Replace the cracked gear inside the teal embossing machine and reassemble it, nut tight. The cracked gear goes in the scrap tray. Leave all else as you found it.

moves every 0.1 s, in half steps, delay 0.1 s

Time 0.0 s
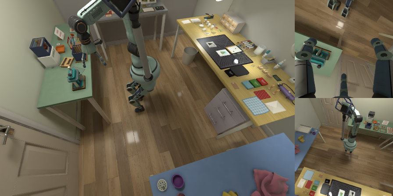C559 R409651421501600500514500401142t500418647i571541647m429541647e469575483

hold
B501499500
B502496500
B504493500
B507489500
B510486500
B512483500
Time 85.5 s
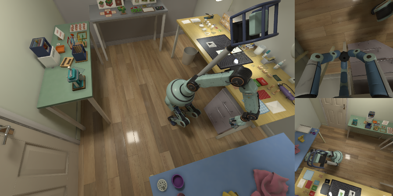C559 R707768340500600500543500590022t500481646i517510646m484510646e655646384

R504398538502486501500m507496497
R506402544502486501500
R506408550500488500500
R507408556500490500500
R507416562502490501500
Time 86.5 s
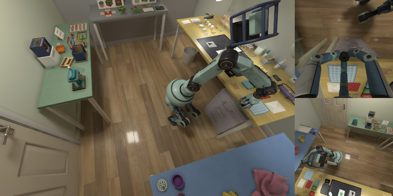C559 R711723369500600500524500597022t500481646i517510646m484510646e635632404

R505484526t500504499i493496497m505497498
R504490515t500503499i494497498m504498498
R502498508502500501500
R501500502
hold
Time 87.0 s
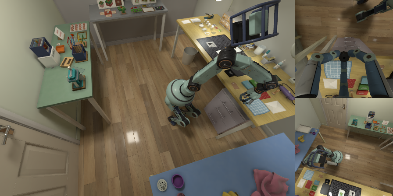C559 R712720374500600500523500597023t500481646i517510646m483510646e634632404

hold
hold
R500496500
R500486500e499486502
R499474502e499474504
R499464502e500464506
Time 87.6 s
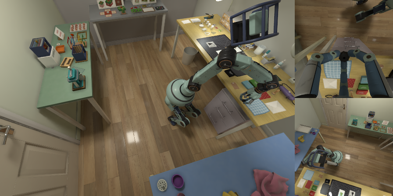C559 R712718374500600500523500597023t500481646i517510646m483510646e633629405

R500456500e498460509
R500446500e498456509
R500446500e498456509
R500458500e500458508
R500462500499500498500e502458508
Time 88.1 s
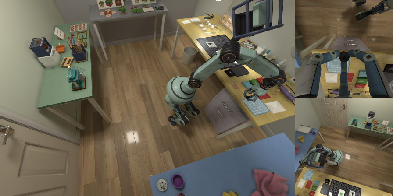C559 R711704374500600500523500597023t500481646i517510646m483510646e634618407

R500460500e502458508
R500462500e504458505
R502462499e505458505
R502458499e505458505
R499460498e503458503
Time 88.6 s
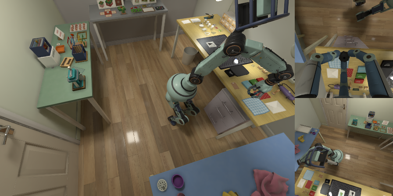C559 R712693374501600500523500597023t500481646i517510646m483510646e634606409

R499464498e503460503
R500462500e503460503
R500458500e503460503
R500460500e502460501
R502462499e504462501
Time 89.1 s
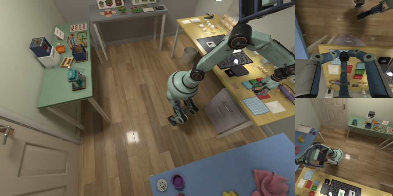C559 R711682374501600500523500597023t500481646i517510646m483510646e635595410

R502460499e502462501
R500460500e502462501
R500462500e502462501
R500462500e502462499
R500464500e502460499
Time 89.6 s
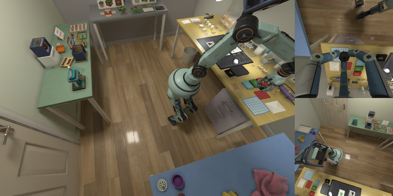C559 R712671374501600500523500597023t500481646i517510646m483510646e635584410

R500474500e506462498
R500486500i495496497e504476499
hold
hold
hold
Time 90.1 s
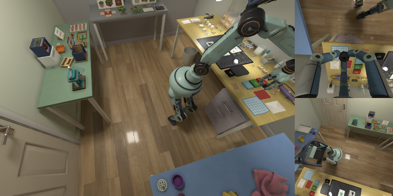C559 R712667374500600500523500597023t500481646i517510646m483510645e636579410

hold
hold
hold
B500499498
B498497496
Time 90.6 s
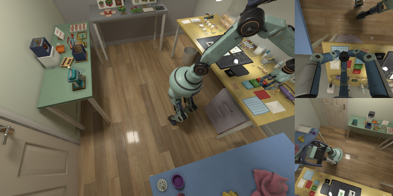C559 R712667374501600500523500597023t500481646i517510646m483510645e635579410

R499500498501500502500 B497494494
B496492491
R498498501 B494490488
B493489486
B492487484
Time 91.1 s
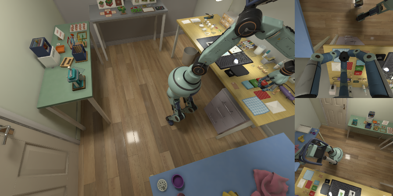C559 R704667370500600500527500596023t500481646i517510646m483510645e630579409

B490485482
R499500498 B489482479
B488481477
B487479475
B486478473
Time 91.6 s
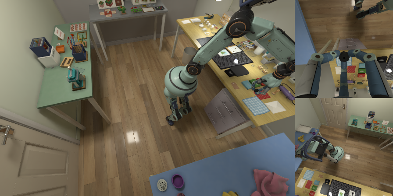C559 R688667362500600500534500594023t500481646i517510646m483510645e617579407

Rm503499499 B485476471
B484474470
B483472467
B482471465
B481471464
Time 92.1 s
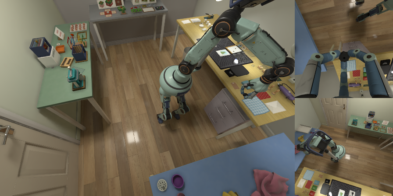C559 R663667354500600500546500589023t500481646i517510646m483510646e599579407

B480470462
Rt500505498i494496497m504498498 B479468461
Rm505498498 B478466459
B478465458
B477465457
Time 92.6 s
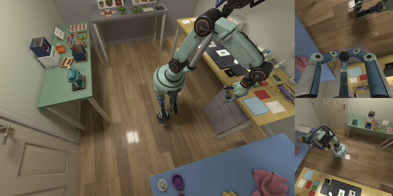C559 R631667348500600500559500581023t500481646i517510646m483510646e575579411

B477464456
B476463455
B476463455
B475462454
B475462453
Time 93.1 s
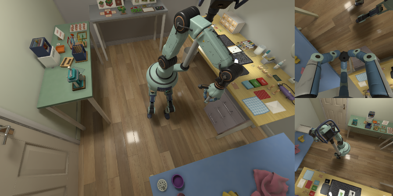C559 R594667348500600501572500570023t500481646i517510646m483510646e550579419

B475462453
B475461453
B474460452
B474460451
B474461452
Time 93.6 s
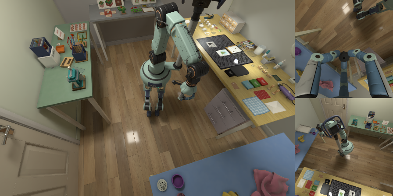C559 R555667354500600501583500555023t500481646i517510646m483510646e525579432

B475462453
B475462454
B475462454
B476463455
B476464455
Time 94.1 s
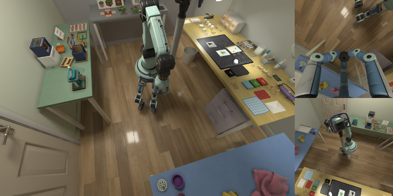C559 R519667367500600500592500540023t500481646i517510646m483510646e503579449

B476464455
B477465457
B478465458
B479466460
B480468461
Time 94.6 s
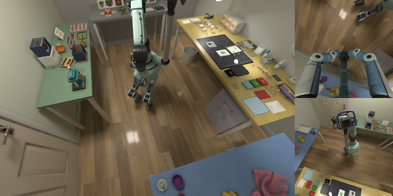C559 R489667384500600500597500524023t500481646i517510646m483510646e487579468

B480469462
B481470463
B481471465
B482472467
B484474469
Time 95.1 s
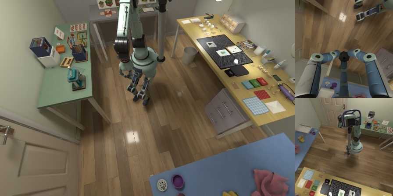C559 R466667403500600500599500510023t500481646i517510646m483510646e475579486

B485476470
Ri493497498m505497498 B486478473
B487479475
B488481477
R500500500i494497497m504498498 B489483479
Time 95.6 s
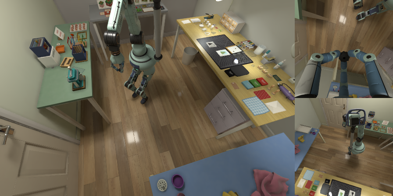C559 R450667418500600500600500500023t500481646i517510646m483510646e468579500

B490484481
B492486484
B493488486
B494491488
B495493491
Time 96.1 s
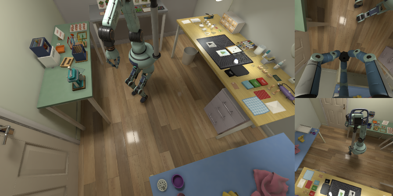C559 R442667428500600500600500494023t500481646i517510646m483510646e465579508

B497494494
Ri495496498m504499499 B498496496
hold
hold
hold
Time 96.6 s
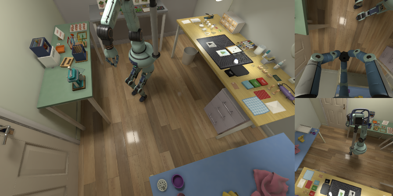C559 R440667430500600500600500493023t500482646i517510646m483510646e464579511

hold
Ri494495497m505498498
hold
hold
B501499499
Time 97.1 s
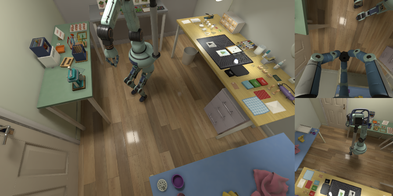C559 R440667430500600500600500493023t500482646i517510646m483510646e464579510

B503497496
Rm506497498 B506493492
Ri493495497 B509488486
Rt500505498 B512484482
B515480478
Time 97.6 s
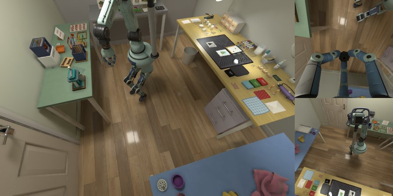C559 R430667432500600500599500489023t500482646i517510646m483510646e457579512

B518477474
B520473469
B522470466
B524468463
B526466461
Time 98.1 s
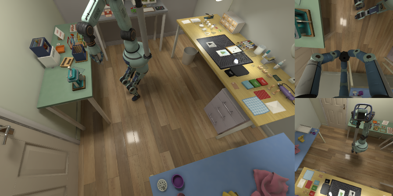C559 R401667442500600500597500477023t500482646i517510646m483510646e437579517

B527464459
B527462457
B527461457
B528461457
B529462456
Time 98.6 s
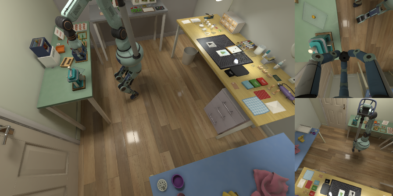C559 R362667460500600500592500461023t500482646i517510646m483510646e410579529

B528462457
B527463458
B526464459
B525467462
B523470465
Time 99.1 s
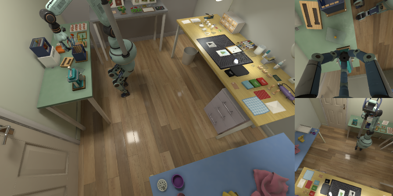C559 R328667483501600500585500447023t500482646i517510646m483510646e387579543

B521472468
B519475472
B516479476
B513482480
B510486484
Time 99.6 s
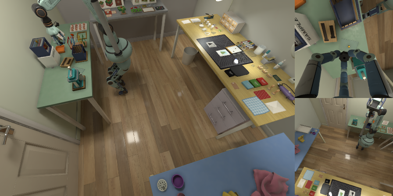C559 R309667501501600500579500439023t500482646i517510646m483510646e373579555

B508491489
B505495494
hold
hold
Ri492496496m506497497
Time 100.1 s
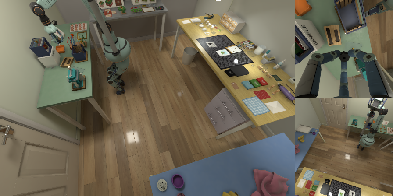C559 R305667505500600500578500437023t500482646i517510646m483510646e370579558

hold
hold
R508508498500508500500
R519520495500516500500t501503498i494496497m504498498
R533536491500530500500
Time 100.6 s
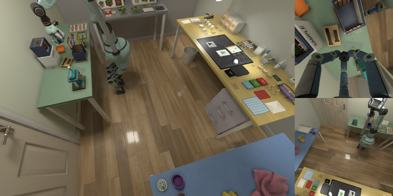C559 R307669505500600500574500433023t500481646i517510646m483510646e371579558

R546552485500544500500
R557568482500552500500
R563578480498558501500t501505499i493496497m506498498
R563582480498560501500t501506498i492495496m507497497
R562584483498560499500
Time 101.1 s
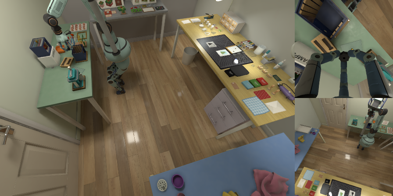C559 R322688500500600500533501406023t500481646i517510646m483510645e371579556

R557590482498560499500
R553592483499560498500m507497497
R548596485499560498500
R542596488498556501500
R533594491498544501500
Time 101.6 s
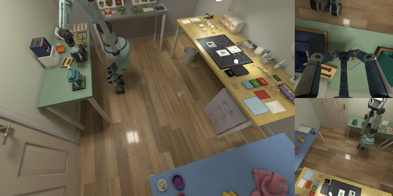C559 R336714496500600501478500402022t500481646i517510646m483510645e364584544

R521586494498530499500
R509568495499516498500
R504550499500506500500
R500532500
R500520500
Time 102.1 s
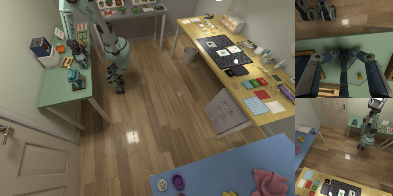C559 R339731495500600500464500407022t500481646i517510646m483510645e357591533

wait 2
Rt500504499i494496498m505498498
Rt500501499i498499499m502499499
Rt500499500i501501500m499501500
Rt500497500i503502500m497502500
Rt500495500i504502500m496502500
Rm497502500
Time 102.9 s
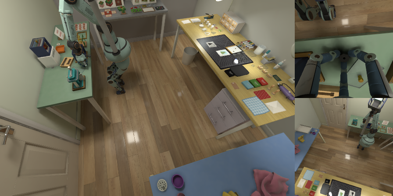C559 R339731495500600500464500407026t500480645i518511645m481511645e357591532

hold
Rt500497501i503502501m498501501
Rt500497501i503502501
Ri504502502m498502501
Rt500497502
Rm497502501
Rt500497501i504502501
Rt500497501
Ri503502501
R500500500t500497501m499500500
R500492500
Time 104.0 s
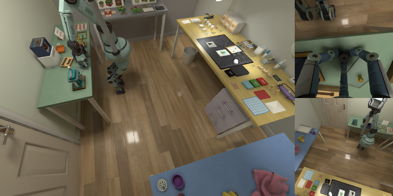C559 R339731495500600500464500407034t500476646i522513646m478513646e357591532

R500478500m501499500
R500454500500502500500i499500500m501500500
R499432496500508500500i499500500m500500501
R500416484500524500500
R501402465500542500500
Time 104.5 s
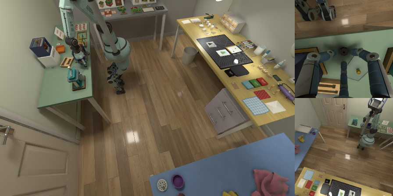C559 R339720494500600500459500409037t500474646i523514646m478513646e363585541

R502402446499568498500
R504408431499590498500i501500500
R502414418499602498500m499500500
R502424410499606498500
R502432404500608500500
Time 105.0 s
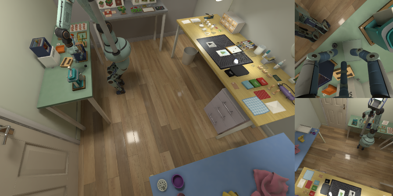C559 R339694476500600500408500462037t500474646i523514646m477513647e368583542

R503438398500610500500
R502444394498610499500
R503450391498610499500
R503458391498608501500
R504470393498604501500
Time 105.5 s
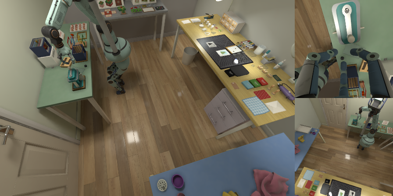C559 R340678448500600500420500560038t500474646i524514646m476513647e367591524

R502484402498588501500
R502500418498568501500
R502520448498544501500
R500534471498524501500
R499532488
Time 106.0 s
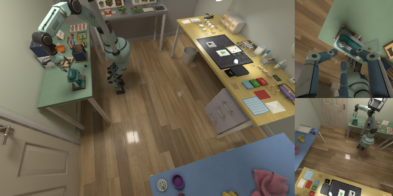C559 R340678427500600500473500596038t500474646i524514646m476513647e366603509

R499520496500502500500
R500512500
R500506500
hold
hold
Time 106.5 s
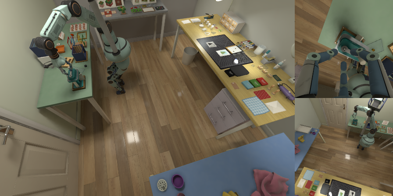C559 R340682426500600500475500597038t500474646i524514646m476513647e365603508

hold
hold
hold
R502500499
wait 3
R501508502t500501499i498499499m503499499
R501520502t500505499i494496498m507497498
R499534502500498500500t500501500i499499500m502500500
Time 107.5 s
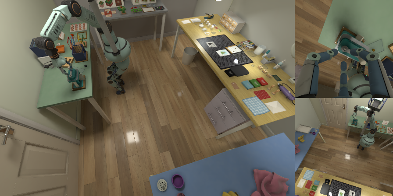C559 R341683426500600500475500597036t500474646i523513646m478512646e365604508

R499544502500496500500t500503500i496498499m504498499
R499542502t500499500i500500501m500499500
R498534501t500503499i496498499m505497498
R500524500t500501500i500500501m501500500
R500514500t500504499i496498498m504498498
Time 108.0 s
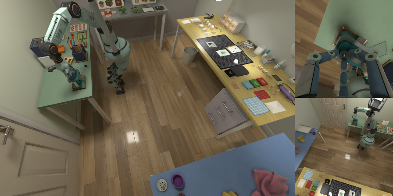C559 R340694426500600501473499596027t500478645i519511645m483510645e364605506

R500506500t500497501i502501501m497502502
Rt500498501
Rm496502502
hold
Rt500504500i497498500m502498501
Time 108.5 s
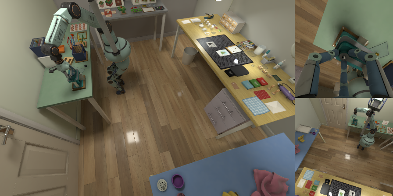C559 R340695426500600500473500596029t500477646i520511646m482511646e364606506

Rm503498501
Rt500504500i496498500
Rt500501500i499500500m501500500
Rt500506497i491495495m508495495
Rt500513494i483490490m517490490
Rt500516492i479487487m521488487
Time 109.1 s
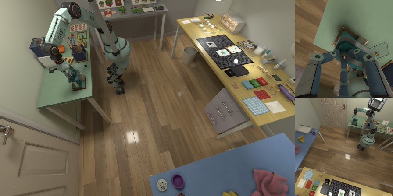C559 R340695427500600501473499596021t500481646i516510646m485509646e364606506

R500494500
R500488500t500510495i487491493m513493493
R500478500
R500468500
R500470500
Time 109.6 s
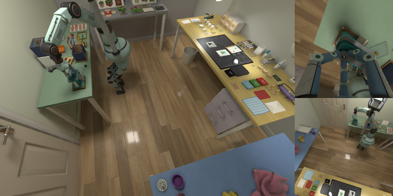C559 R340691427500600500473500596020t500482645i516509645m486508645e365604507

R500478500t500512495i484490491m515492492
R500488500t500514493i482489489m517491490
Rt500515492i480488487m519490488
hold
hold
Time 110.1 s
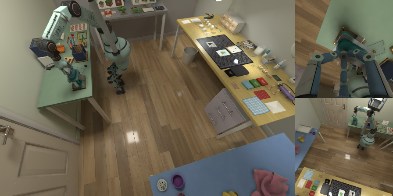C559 R340687427500600500473500596019t500482645i516509645m486508645e365604508

R496490501i481487488
R488478503
R468466511
R445464519
R418478527t500510496i487491493m513493494
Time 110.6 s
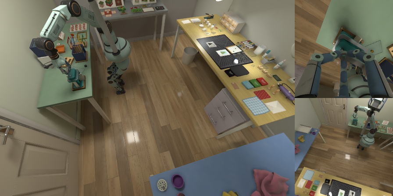C559 R335682428500600500473500596019t500482645i516509645m486508645e363603510

R403502533
R405538532t500511495i485489491m515492492
R416572527t500514493i482488489m517491489
R435596520t500510495i486491492m512493493
R454606515t500512494i484490491m514492492
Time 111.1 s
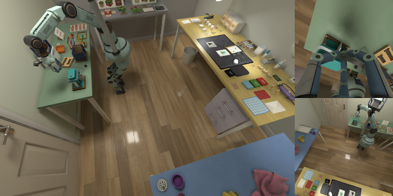C559 R312691436500600500473500596019t500482645i516509645m486508645e351609510

R470612510t500514493i482489489m516491490
R479616506t500516492i480488487m519490488
R488606503
R494590502m518490489
R498570501
